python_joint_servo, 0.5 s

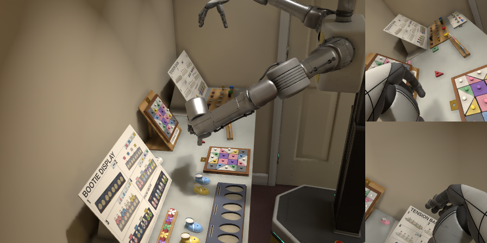R joints 103 43 -55 88 -109 98 -117, 624 -11 518, 5 0 -100, 100 0 5, 104, tips 9 -10 133, 25 112 135, 7 113 135, -11 113 131. L joints 63 88 -97 83 -23 45 83, 570 453 154, 2 -5 -100, -43 90 -5, 34, tips 14 -16 126, 16 -85 127, 7 -47 80, -11 -44 71. Torso joints 768. Camera 195 1583 880, 32 -82 -47, -94 -33 -6
right.servo_j([1.793, 0.748, -0.963, 1.541, -1.910, 1.713, -2.037])
right.gripper.move(0.104)
right.move_thumb(0.009, -0.010, 0.133)
right.move_index(0.025, 0.112, 0.135)
right.move_middle(0.007, 0.113, 0.135)
right.move_ring(-0.011, 0.113, 0.131)
left.servo_j([1.102, 1.533, -1.695, 1.457, -0.402, 0.788, 1.457])
left.gripper.move(0.034)
left.move_thumb(0.014, -0.016, 0.126)
left.move_index(0.016, -0.085, 0.127)
left.move_middle(0.007, -0.047, 0.080)
left.move_ring(-0.011, -0.044, 0.071)
torso.move(0.768)

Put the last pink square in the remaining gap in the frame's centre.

finish()
